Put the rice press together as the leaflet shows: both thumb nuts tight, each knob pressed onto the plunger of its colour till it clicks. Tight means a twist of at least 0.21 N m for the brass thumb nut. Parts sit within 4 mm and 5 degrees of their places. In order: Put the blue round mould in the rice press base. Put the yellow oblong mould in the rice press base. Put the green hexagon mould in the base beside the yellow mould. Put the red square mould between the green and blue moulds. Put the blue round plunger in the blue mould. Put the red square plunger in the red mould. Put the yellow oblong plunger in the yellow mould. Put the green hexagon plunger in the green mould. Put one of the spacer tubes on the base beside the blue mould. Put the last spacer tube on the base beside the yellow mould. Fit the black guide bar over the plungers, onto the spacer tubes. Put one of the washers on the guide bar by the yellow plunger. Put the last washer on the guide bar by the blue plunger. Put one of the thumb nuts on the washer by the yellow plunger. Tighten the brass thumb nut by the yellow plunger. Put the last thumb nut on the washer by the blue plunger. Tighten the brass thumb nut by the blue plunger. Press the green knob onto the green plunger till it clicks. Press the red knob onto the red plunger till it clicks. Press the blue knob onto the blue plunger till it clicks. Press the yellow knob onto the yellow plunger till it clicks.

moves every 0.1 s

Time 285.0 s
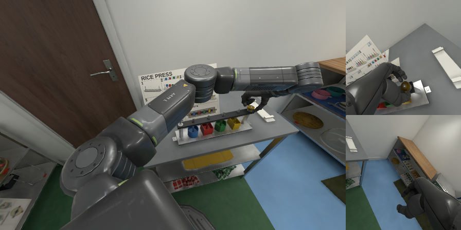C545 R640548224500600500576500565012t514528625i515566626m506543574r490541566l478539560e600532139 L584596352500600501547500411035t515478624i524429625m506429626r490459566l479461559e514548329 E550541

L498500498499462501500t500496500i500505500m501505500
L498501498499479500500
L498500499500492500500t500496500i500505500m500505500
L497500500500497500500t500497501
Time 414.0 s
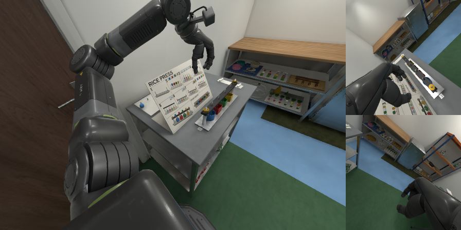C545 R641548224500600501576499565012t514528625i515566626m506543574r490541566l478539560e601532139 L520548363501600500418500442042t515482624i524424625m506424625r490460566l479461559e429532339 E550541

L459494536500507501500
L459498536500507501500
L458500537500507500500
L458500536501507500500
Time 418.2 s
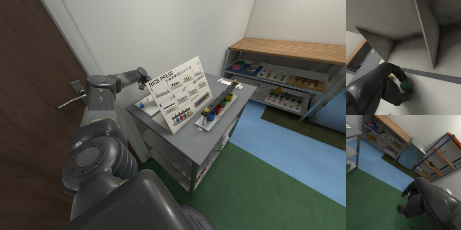C545 R641549224500600500576499565012t514528625i515566626m506543574r490541566l478539560e601532139 L468623409500600500400500495032t515476624i524429625m506429625r490460566l479461559e426554340 E550541

Lt500499500i500503500m500502500
Lt501490498i499504499m500504499r500500499l500500499
Lt503475492i499510497m500510496r500500497l500500498
Lt504463484i498518494m499518493l501500497
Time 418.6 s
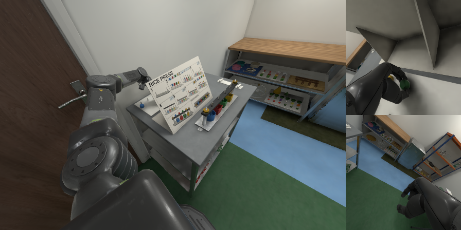C545 R641549224500600500576499565012t514528625i515566626m506543574r490541566l478539560e601532139 L468623409500600500400500495021t515469624i524434625m506433625r490460564l479461558e426554340 E550541

Li498519493m499518492r500500497
L500498499t504467484m499519492r500500497l501499497
L500492499t503474489i498515495m500515494r500500497
L500485500t502478491i498513496m500513495r500500497l500500498
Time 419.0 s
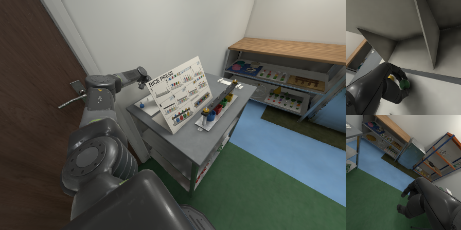C545 R641549224500600500576499565012t514528625i515566626m506543574r490541566l478539560e601532139 L468621409500600500400500495020t515468623i524434625m506433625r491460560l479460555e425554339 E550541

L501481500t502478492i498512497r500500497l500500498
L501481499t502479493m500512496l500500498
L500487499
Lt501479493i498511497m500511496r499499498l500499499
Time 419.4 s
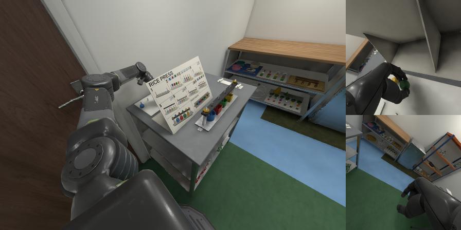C545 R641549224500600500576499565012t514528625i515566626m506543574r490541566l478539560e601532139 L468615409500600500400500495020t515470624i524435625m506434625r491460558l479460553e424553339 E550541

Lt501480493i498509497m500510496l500499499
hold
Lt502481494m500509497r500498499l500499499
L503492499500499500500t502480493m499510496
L508480500500496500500t502479493i499510497
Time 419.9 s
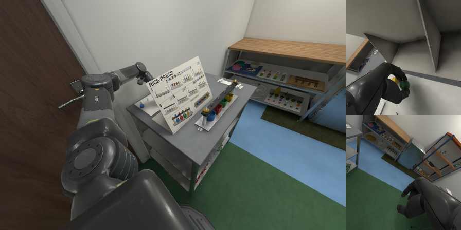C545 R641549224500600500576499565012t514528625i515566626m506543574r490541566l478539560e601532139 L468615409500600500400500494020t515470624i523435625m506434625r490458556l478459551e424553339 E550541

L512465502500492499500
L516455503499488499500
L519448505499485499500
Re500500501 L519446506499484499500e501487500
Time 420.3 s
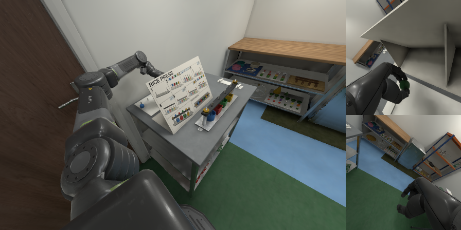C545 R641548224500600500576499565012t514528625i515566626m506543574r490541566l478539560e601532139 L474598411501600499402501478020t515469624i524435625m506434625r490458556l478458551e422550338 E550541

L518447507499484498500e505485501
L518447508499483498500
L520447507499483498500
L521448506499484499500
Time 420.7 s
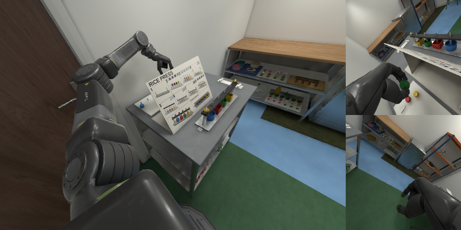C545 R641548224500600500576499565012t514528625i515566626m506543574r490541566l478539560e601532139 L481578414504600498409503458020t515469624i524435625m506434625r490458556l478458551e425543339 E550541

L523449505500487500500
L526451503501491502500
L532455498503497503500e527471504
L538461494504503505500e532470503
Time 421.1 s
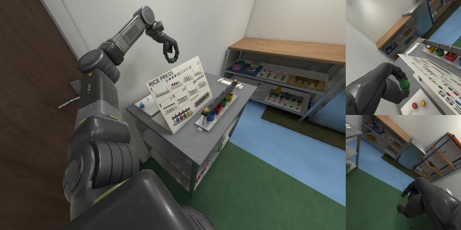C545 R641548224500600500576499565012t514528625i515566626m506543574r490541566l478539560e601532139 L491558416504600499417503444020t515469624i524435625m506434625r490458556l478458551e435533341 E550541

L544472489504507505500
L550487484503511505500
L550503482502511504500
L548514482500509502500
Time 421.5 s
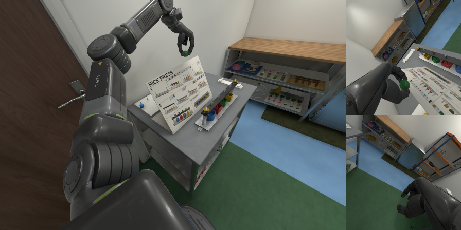C545 R641548224500600500576499565012t514528625i515566626m506543574r490541566l478539560e601532139 L512549411496600504411498455020t515469624i524435625m506434625r490458556l478458551e447527343 E550541

L546522483499508500500
L544527483499507499500
L543529483498507498500t501478492i498511497m500511496e518506504
L542530484498507498500t501479493i499510497
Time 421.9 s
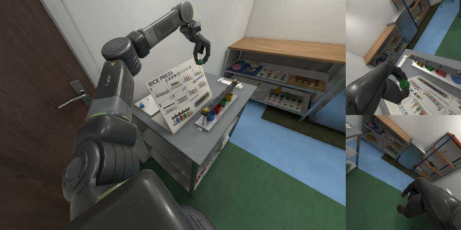C545 R641548224500600500576499565012t514528625i515566626m506543574r490541566l478539560e601532139 L531561404497600502406498465020t515469624i523435625m506434625r490458556l478458551e456529344 E550541

L542530484499508498500t501476491i499512496m500512495
L542530484499509498500t502478492i499511497r500499499
L543529485500510498500i498510497
L543530485500511498500t502476491i498511497
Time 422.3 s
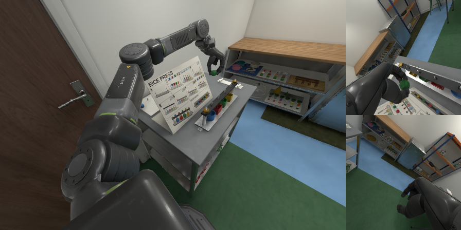C545 R641549224500600500576500565012t514528625i515566626m506543574r490541566l478539560e601532139 L550574398499600501403499478020t514469624i524435625m506434625r490457556l478458551e467535346 E550541

L540528485501511499500t502477492
L537526486501512499500t502475491
L528524489500509499500t503474490i498512496m500513495e528513496
L514522493500505500500t503473490i498513496e516510498
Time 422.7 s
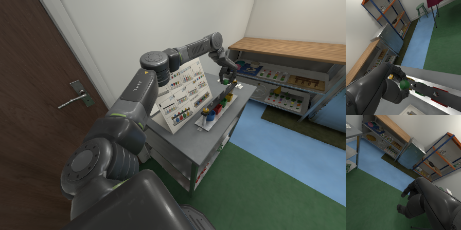C545 R641549224500600500576499565012t514528625i515566626m506543574r490541566l478539560e601532139 L565586392500600502400500493020t514469624i524435625m506434625r490457555l478458551e480541345 E550541

L504515498t503472489m500514494e505507499
L499507499t503473489m499514494e500504500
L498501500500500499500e499501500
L499498500
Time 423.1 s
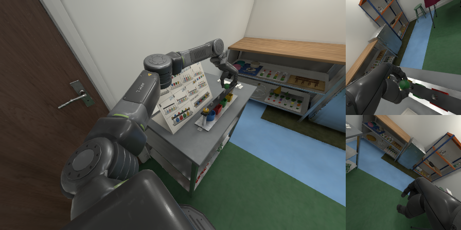C545 R640548224500600501576499565012t514528625i515566626m506543574r490541566l478539560e601532138 L567590392500600502400500495020t514469624i524435625m506434625r490457555l478458551e481543345 E550541

Lt503475490i498512496
L499499499
L497502498
L496505498500500499500
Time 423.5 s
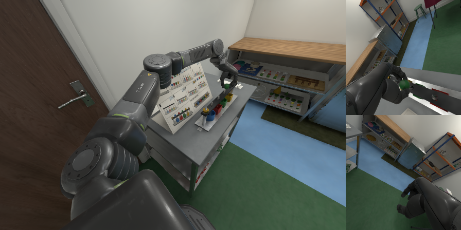C545 R641549224500600500576500565012t514528625i515566626m506543574r490541566l478539560e601532139 L566590392500600502400501495020t514469624i524435625m506434625r490457555l478458551e480543345 E550541

L496507499
L498508499
L499509499
L499508499
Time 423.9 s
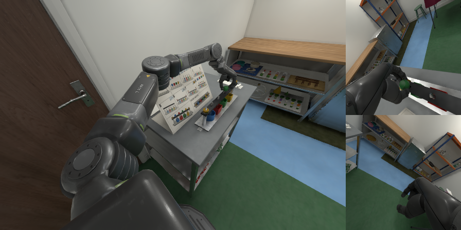C545 R641549224500600500576499565012t514528625i515566626m506543574r490541566l478539560e601532138 L566594391501600502400501495020t514469624i524435625m506434625r490457555l478458551e479545346 E550541

L499504500
hold
L499499499
hold
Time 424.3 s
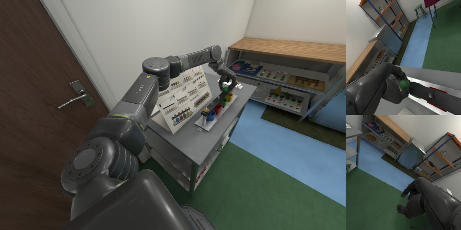C545 R641549224500600500576499565012t514528625i515566626m506543574r490541566l478539560e601532138 L566596391501600502400501495020t514469624i524435625m506434625r490457555l478458551e479545346 E550541

hold
hold
hold
L498500500
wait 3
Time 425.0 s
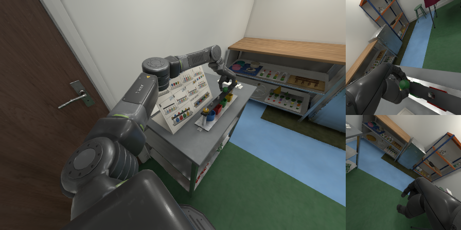C545 R641549224500600501576499565012t514528625i515566626m506543574r490541566l478539560e601532139 L566596392501600502400501495020t514469624i524435625m506434625r490457555l478458551e479545346 E550541

L498494500
L498489500
L499485500
L499486499
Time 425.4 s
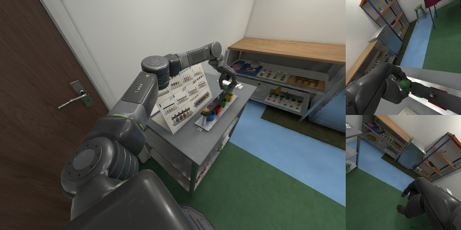C545 R641549224500600500576500565012t514528625i515566626m506543574r490541566l478539560e601532138 L565592392501600502400501495020t514469624i524435625m506434625r490457555l478458551e479544346 E550541

L500490499
L499496499
hold
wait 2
L498501501
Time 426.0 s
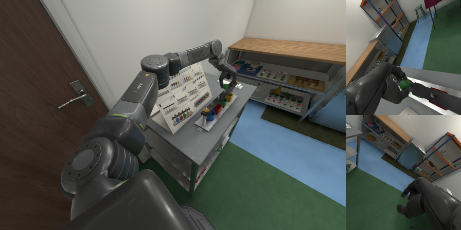C545 R641549224500600500576500565012t514528625i515566626m506543574r490541566l478539560e601532138 L565590391501600502400501495020t514469624i524435625m506434625r490457555l478458551e479543346 E550541

L498504503500500499500
L498507503
L498508501
L499508500
